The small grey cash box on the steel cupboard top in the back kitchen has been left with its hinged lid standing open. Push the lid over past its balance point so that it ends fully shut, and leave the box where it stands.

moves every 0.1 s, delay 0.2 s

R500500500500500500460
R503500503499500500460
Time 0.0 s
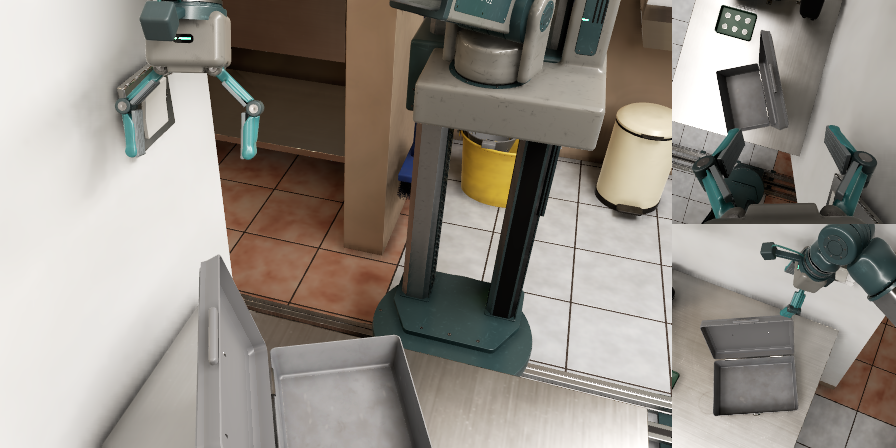C539 R460593386498590457400499501096e475551429

R508501507498501501460
R516503516497502502460
R526505525495503504460
R533511534491505506460
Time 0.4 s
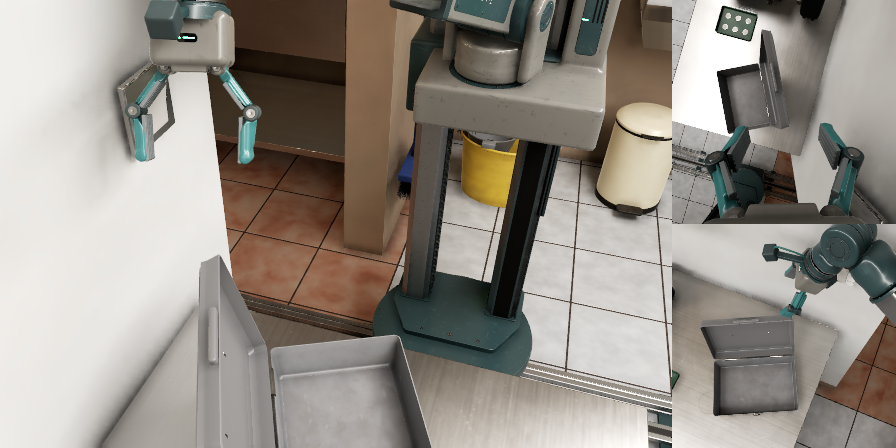C539 R462593387498590456400498502078e476551430

R537519540488507508460
R532531540485508509460
R522543535484509510472
R506553525483509510500
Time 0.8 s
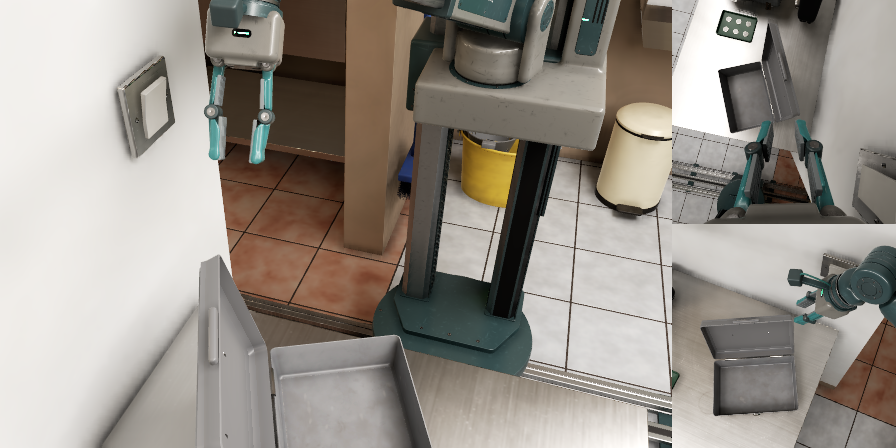C539 R471597397489585448401492508021e489557443

R491558514484509510500
R478560503485508509500
R469559495487507508500
R465554490488506507500
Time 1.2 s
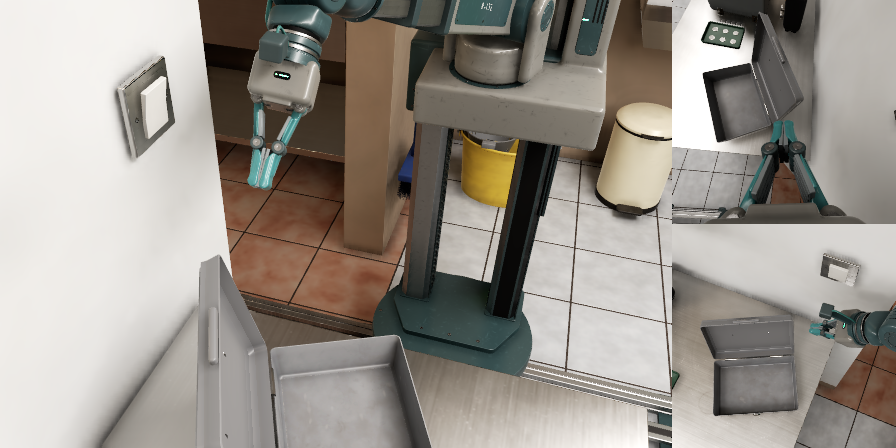C539 R473613405475572435403484519000e501577460

R465549488490505506500
R469539488493504505500
R475529490495503503500
R484518493497502502500
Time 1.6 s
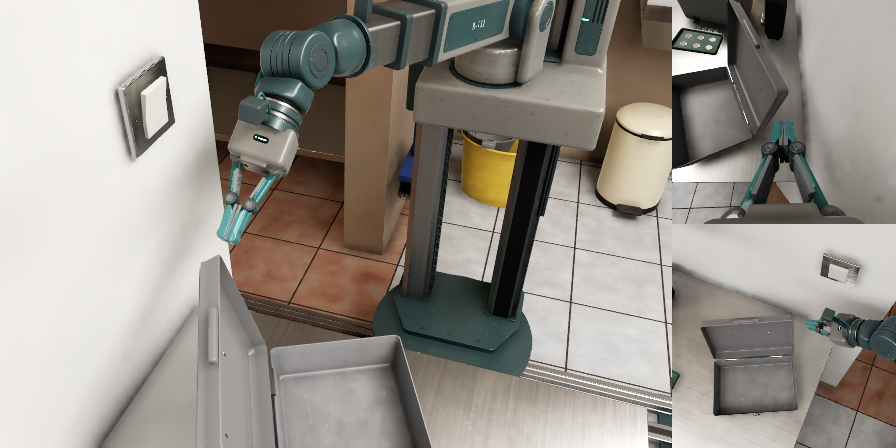C539 R463630402466561429406480528000e499597462

R492510496
hold
hold
hold
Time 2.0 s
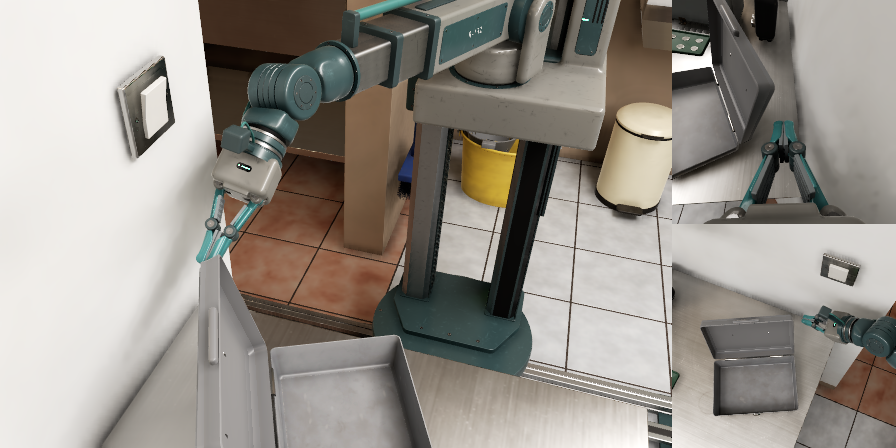C539 R458636400463558427407479531000e495605461

R499501499
R496505495
R493510490
R489515483
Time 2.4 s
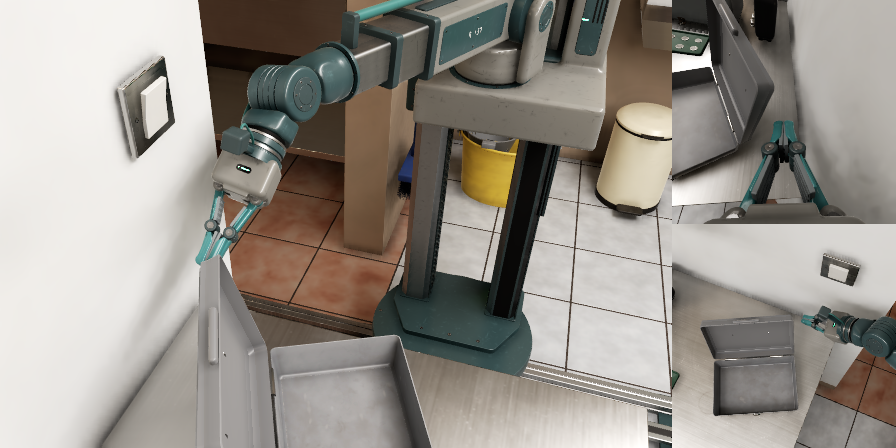C539 R458636400463558427407479531000e495606461

R486519478
R486519476
R489517477
R496510482
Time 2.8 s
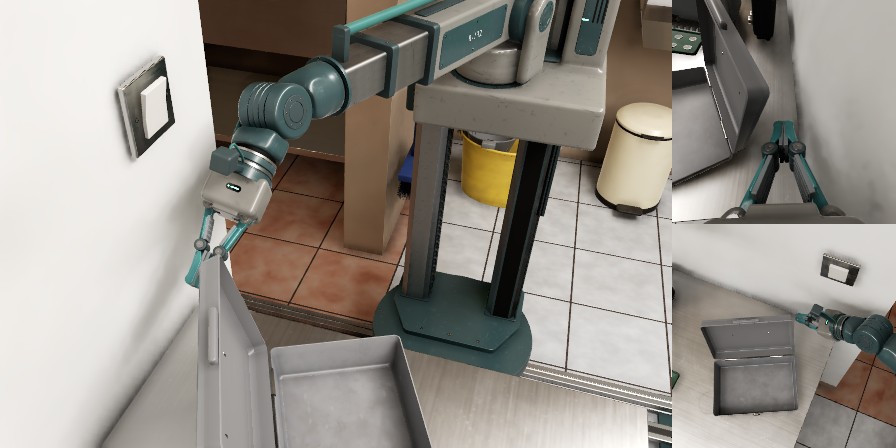C539 R454641395463558427407479531000e492609456

R503502487
R510493493
R515486498
R522481502
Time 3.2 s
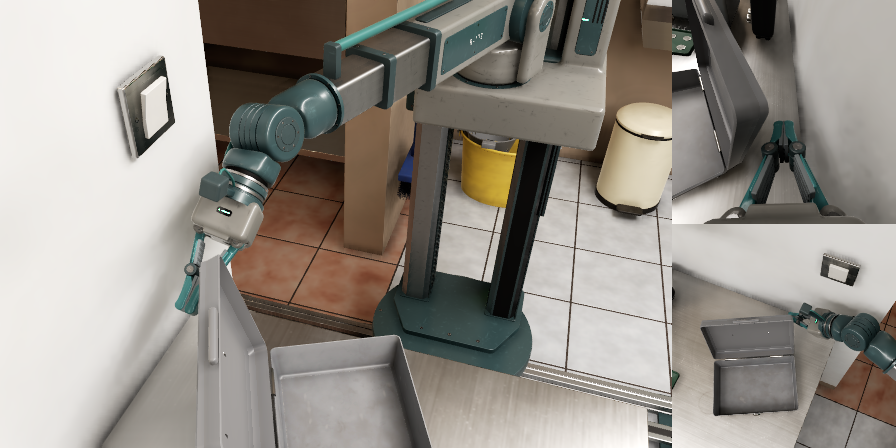C539 R453644389463558427407479531000e490612450

R528479504
R536479505
R542481505
R546485506
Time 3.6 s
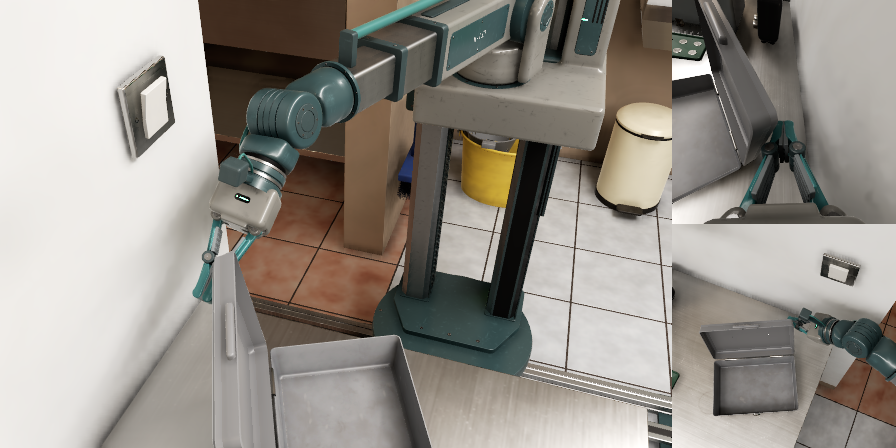C539 R460638389463558427407479531000e494608451

R547490506
R540495506
R532499504
R520501502
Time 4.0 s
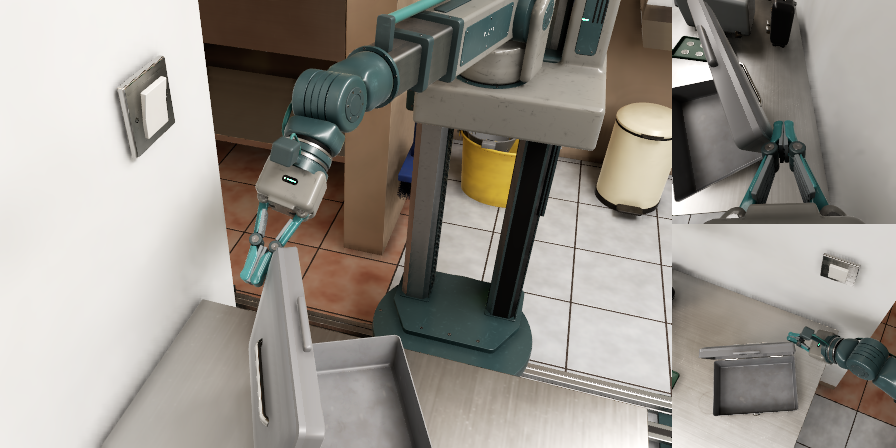C539 R475634391463558427407479531000e510604454

R510501501
hold
hold
hold
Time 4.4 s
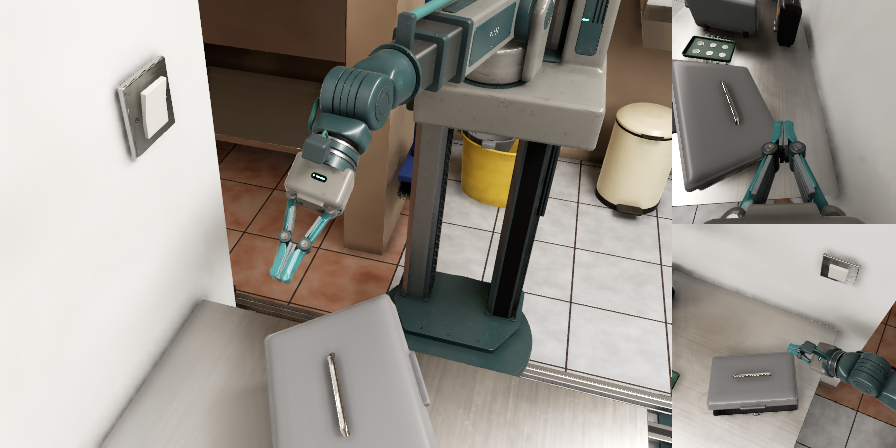C539 R480634392463558427407479531000e514604455

R502496504500500500540
R505491509500500500540
R509482517500500500540
R512475523500500500540
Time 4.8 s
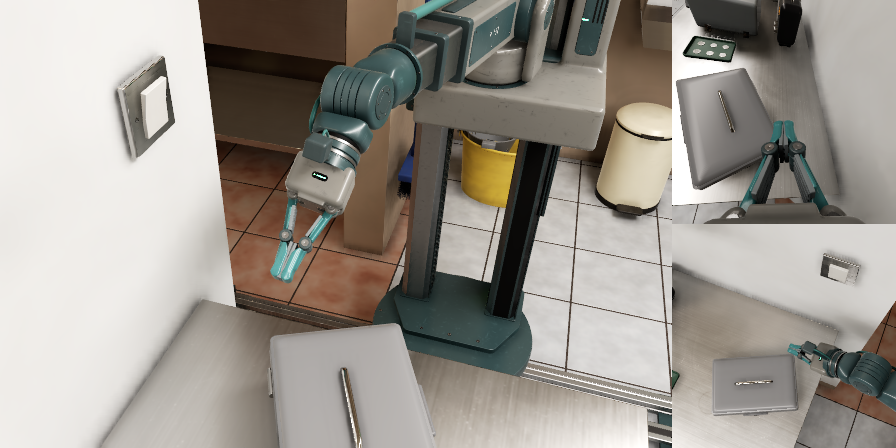C539 R481633392463558427407479531000e514604455

R514471528500500500540
R515469529500500500540
R513474525500500500540
R510480519500500500540
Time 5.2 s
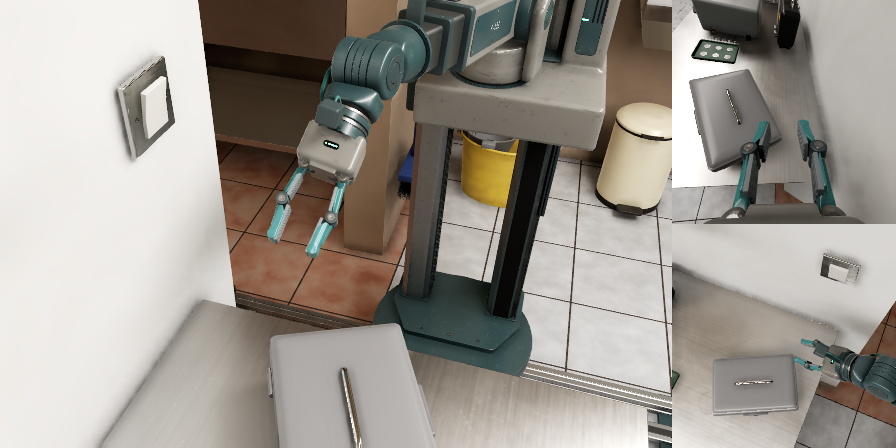C539 R484626399463558427407479531042e517598461

R505488511500500500533
hold
hold
hold
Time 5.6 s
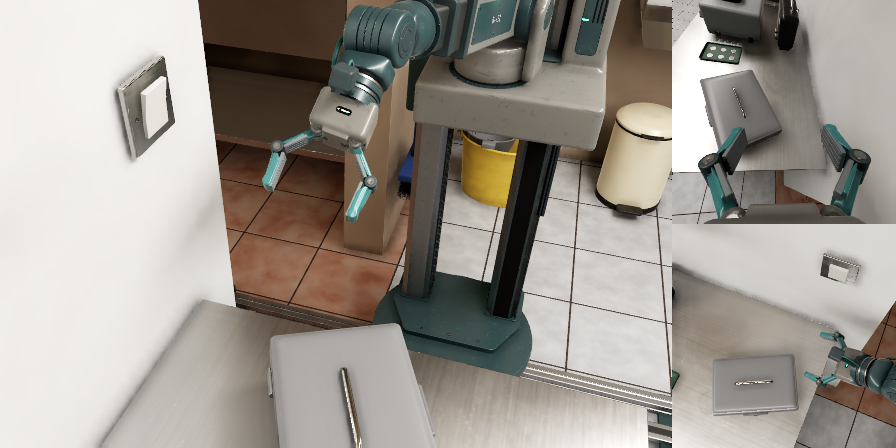C539 R487619406463558427407479531096e521592468

hold
hold
hold
hold
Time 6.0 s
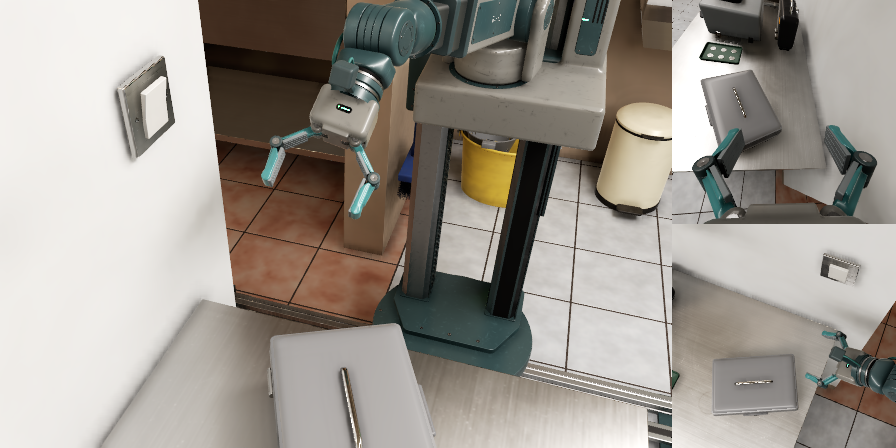C539 R487619406463558427407479531096e521592468

hold
hold
hold
hold
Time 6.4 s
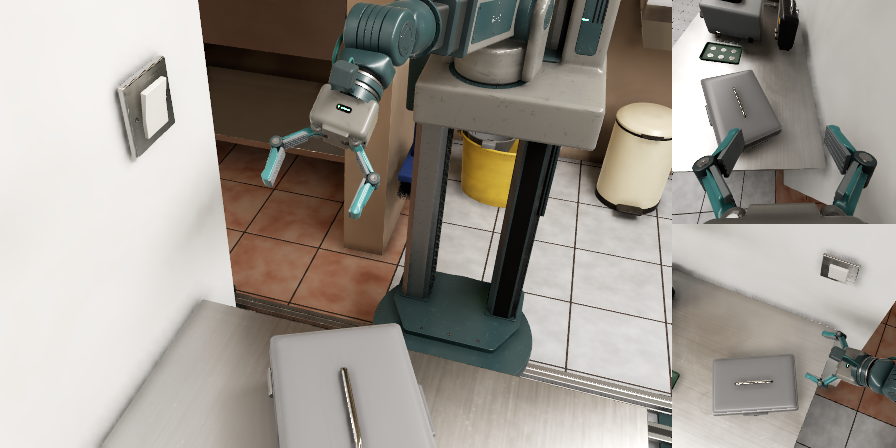C539 R487619406463558427407479531096e521592468

hold
hold
hold
hold
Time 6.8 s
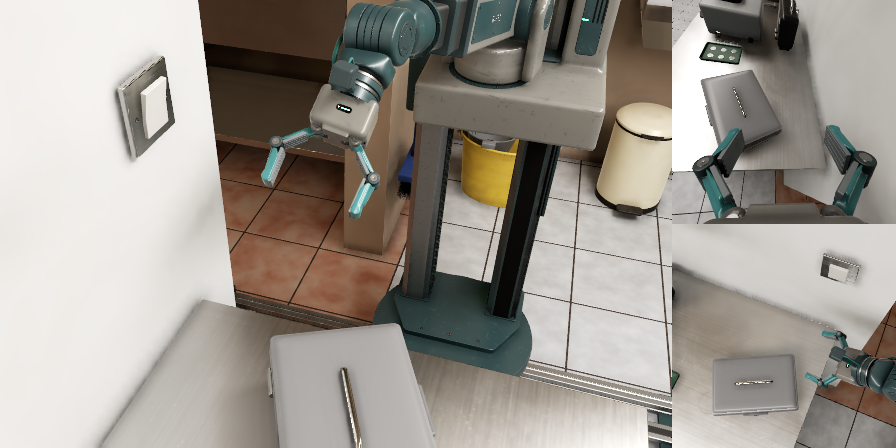C539 R487619406463558427407479531096e521592468

hold
hold
hold
hold
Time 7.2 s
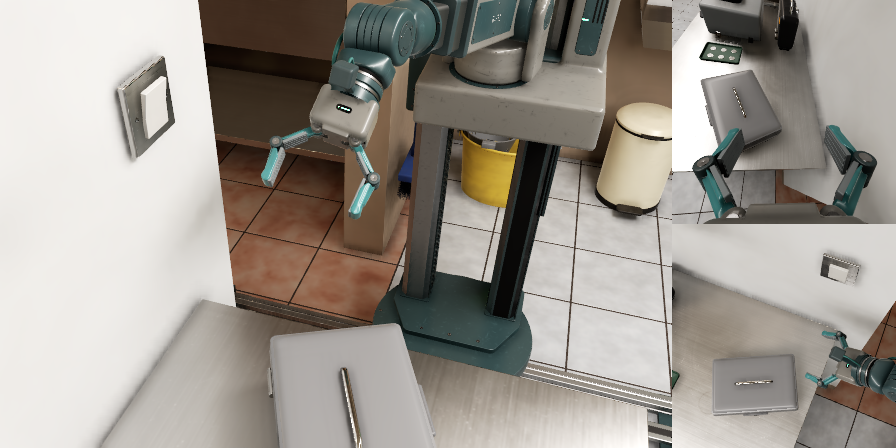C539 R487619406463558427407479531096e521592468

done
